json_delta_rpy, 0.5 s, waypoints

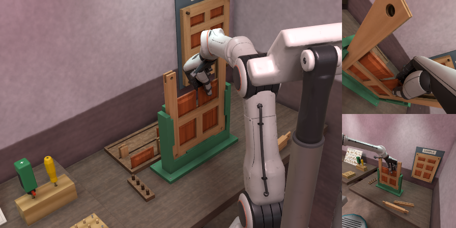R 516 -471 310, -15 -32 -94, 96 -27 -6, 12, tips 21 47 179, 31 81 179, 6 81 180, -14 57 94, -30 55 85. Base. Camera -205 745 1133, 49 -67 -55, -83 -56 -5

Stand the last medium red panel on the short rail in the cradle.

{"arm": {"position": {"x": -1.2, "y": 0.3, "z": -1.8}, "rotation": {"roll": 0.1, "pitch": 0.1, "yaw": 0.0}, "grip": 0.19, "thumb": {"thumb_x": 0.4, "thumb_y": -7.6, "thumb_z": -2.0}, "index": {"index_x": 1.2, "index_y": 9.6, "index_z": -0.8}, "middle": {"middle_x": 1.0, "middle_y": 10.5, "middle_z": -0.8}, "ring": {"ring_x": 0.0, "ring_y": 0.0, "ring_z": 0.1}, "little": {"little_x": 0.4, "little_y": 0.1, "little_z": 0.4}}}
